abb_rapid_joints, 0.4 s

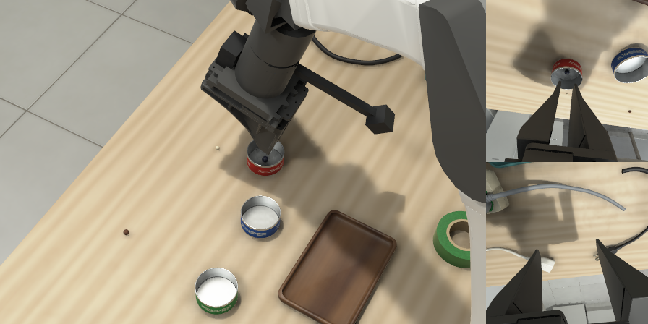R joints 1 22 78 79 89 -3, 394 -294 122, 3 2 -100, -7 100 2, 75. L joints 30 22 94 50 99 29, 398 109 46, 28 1 -96, -1 100 1, 17. Camera 178 572 691, 29 -52 -80, -87 -49 1
T_ROB_R: MoveAbsJ [0.8,22.0,77.7,78.7,88.7,-3.1], vmax, fine, tool0;
T_ROB_R: g_MoveTo 75.0;
T_ROB_L: MoveAbsJ [30.1,22.3,94.2,49.6,98.7,29.4], vmax, fine, tool0;
T_ROB_L: g_MoveTo 17.1;

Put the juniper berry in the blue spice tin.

T_ROB_L: MoveAbsJ [30.1,23.3,96.5,46.0,98.5,29.5], vmax, fine, tool0;
